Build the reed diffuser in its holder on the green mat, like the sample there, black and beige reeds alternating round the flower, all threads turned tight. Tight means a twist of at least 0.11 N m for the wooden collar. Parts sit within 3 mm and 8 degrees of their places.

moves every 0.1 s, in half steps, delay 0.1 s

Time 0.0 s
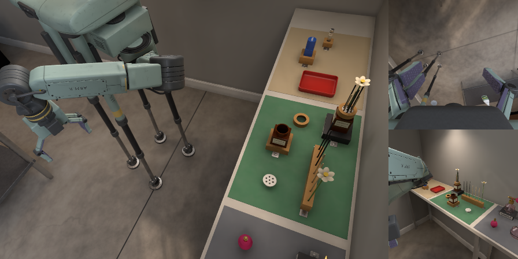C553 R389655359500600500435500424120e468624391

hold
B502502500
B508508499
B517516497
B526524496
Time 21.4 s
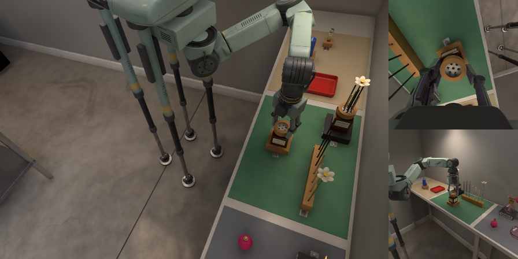C553 R554688385500600500435500576054e571637473

R500502500500602500500e517548489
R500502500500610500500e511532493
R500502500500610500500e504512498
R500502500500612500500e502506498
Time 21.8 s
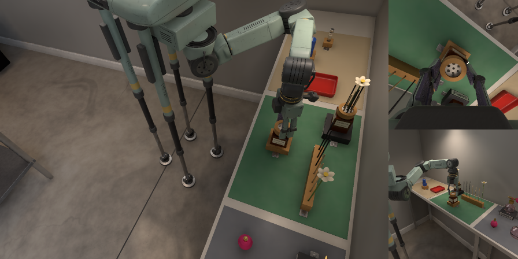C553 R554688385500600500496500600054e574644472

R500502500500610500500e500500500
R500502500500610500500e500502498
R498502500500614500500e498494500
R500502500500614500500
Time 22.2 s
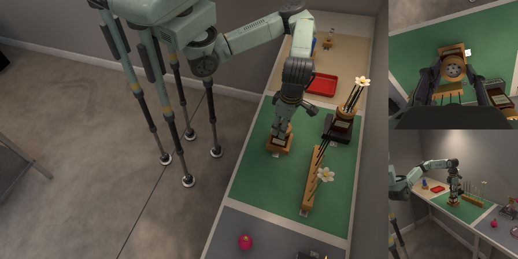C553 R554688385500600500575500566054e574644472

R500502500500610500500e500500500
R500502500500610500500e500502498
R498502500500612500500e496490502
R498502500500610500500e502506498
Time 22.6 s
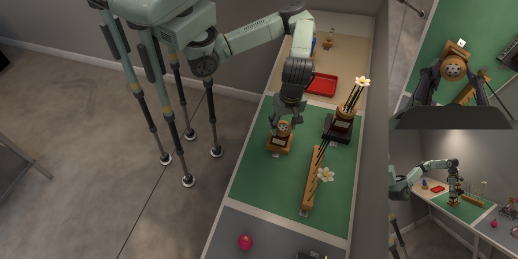C553 R554688385500600500600500503054e574645472

R498502500500612500500e500500500
R500502498500610502500e500500498
R500502498500610502500e498494500
R498502500500610500500e500502500
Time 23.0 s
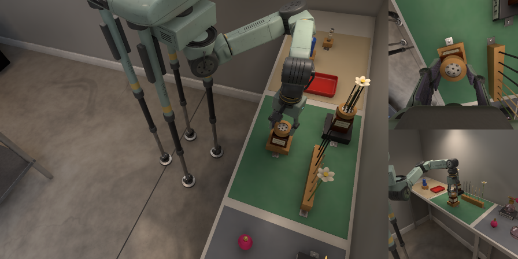C553 R554689385500600500572500431054e574645472

R498502500500612500500e504510498
R498502500500612500500e500500500
R498502500500610502500e500500500
R498502500500612502500e498496500
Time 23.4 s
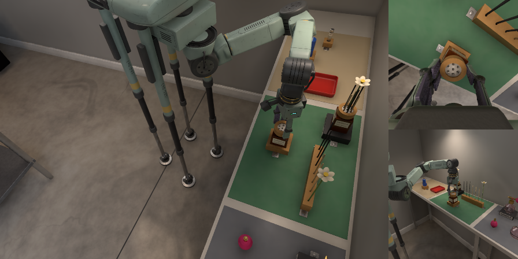C553 R554689385500600500502500400054e574645472

R498502500500612502500
R498502500500612500500e500500500
R498502500500608500500e500502498
R498502500500594500500
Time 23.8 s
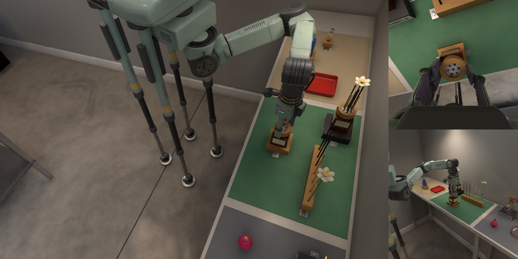C553 R554689385500600500430500429054e574646472

R500502500500574502500
R500502500500544502500
R498502500500518500500
R498502500
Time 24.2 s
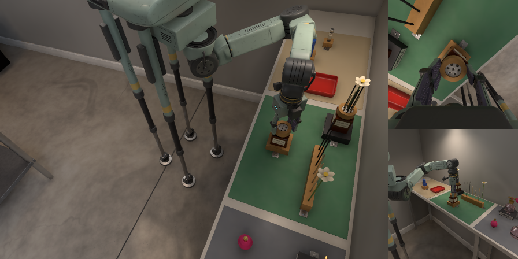C553 R554689385500600500404500474054e575649471

hold
R500500500500500500500
hold
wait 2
R500500500500500500510
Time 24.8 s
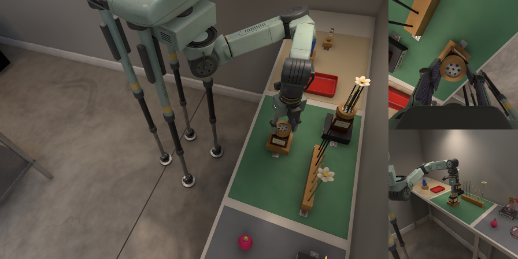C553 R554689385500600500403500476054e575649471

R500500500500500500509
hold
hold
R500500500500498500500
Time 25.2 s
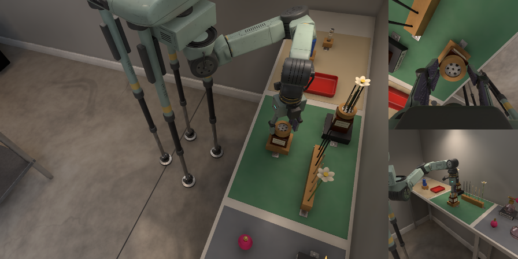C553 R554689385500600500403500476063e575649471

R500500500500476502500
R500502500500450502500
R500502500500422500500
R500502500500402500500
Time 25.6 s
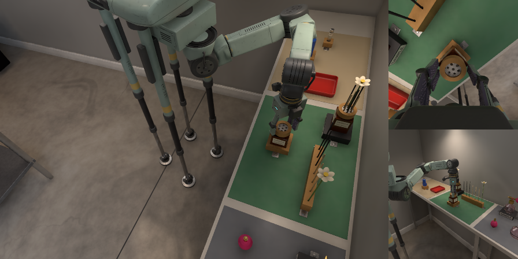C553 R554689385500600500411500454063e574646471

R500500500500390500500
R500500500500388500500e481448512
R500500500500386500500e485460509
R500498500500386500500e492482505
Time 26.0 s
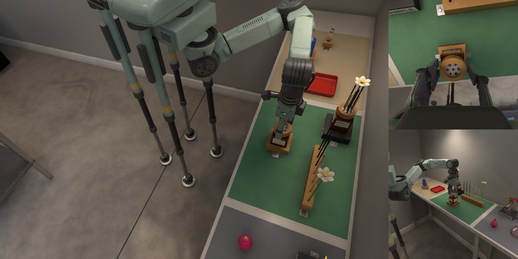C553 R554689385500600500468500405063e571637473

R500500502500388500500e498498502
R500500500500388500500e500502502
R500500500500388500500e500500500
R500500500500388500500e500500500
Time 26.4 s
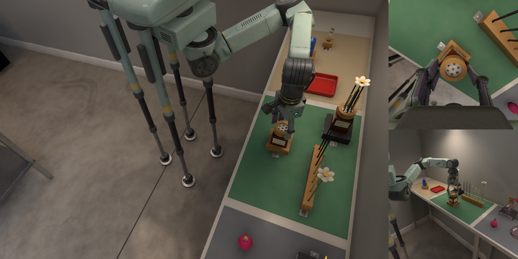C553 R554689385500600500536500407063e571637474

R500500500500386500500e500500500
R500500500500390500500e500500500
R500500500500386500500e498496500
R500500500500386500500e498498500
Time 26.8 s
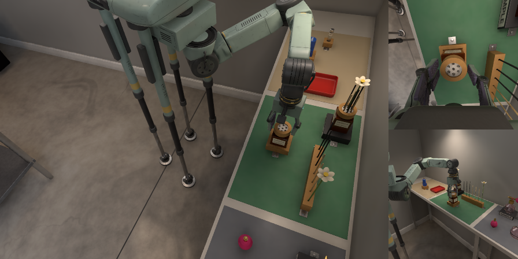C553 R554689385500600500592500461063e571637474

R500500500500388500500e504510498
R500500500500388500500e502504500
R500500500500388500500e502502498
R500500502502388500500e498494500
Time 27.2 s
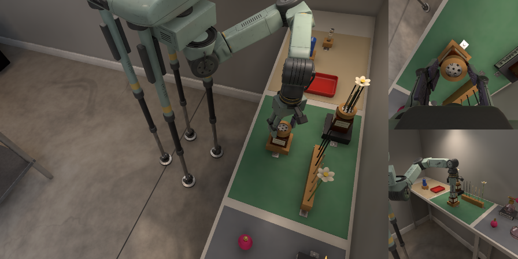C553 R554689385500600500588501547063e571637474

R500500500500386500500e500502498
R500500500500390500500e498496500
R500500500500402500500e498496500
R500500500500420500500e502506498
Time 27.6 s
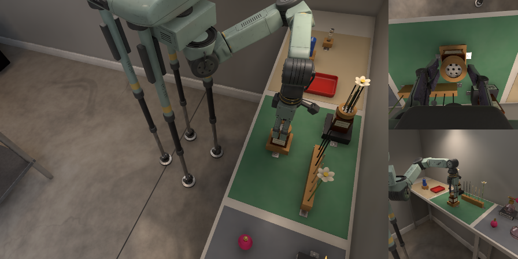C553 R554689385500600500537500593063e571637474

R500500500500452500500
R500500500500480500500
hold
hold
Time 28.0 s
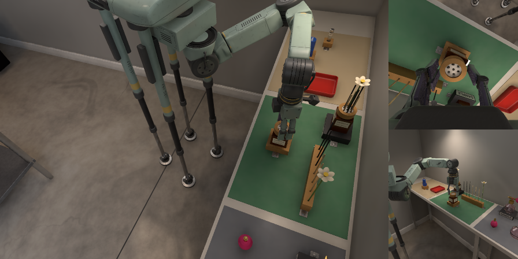C553 R554689385500600500498500600063e571637474

R500500500500502500482
hold
R500500500
hold
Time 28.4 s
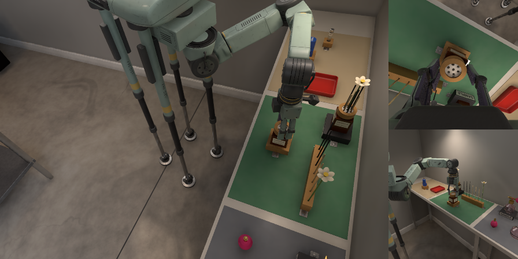C553 R554689385500600500499500600056e571637474

hold
hold
hold
R500500500500522500500
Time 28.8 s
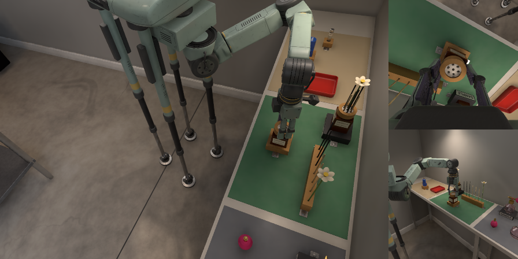C553 R554689385500600500499500600054e571637474

R500502500500550500500
R500502500500578500500e515538491
R500502500500594500500
R500502498500606500500
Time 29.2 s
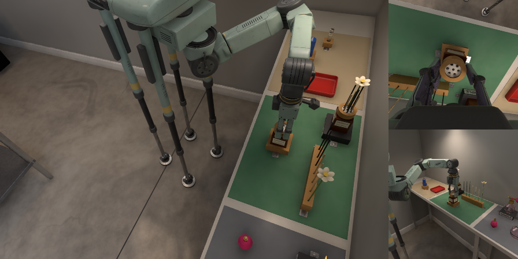C553 R554689385500600500529500596054e572641473

R500502498500606500500e506514496
R500502498500608500500e502504498
R500502498500608500500e496488504
R500502498500608500500
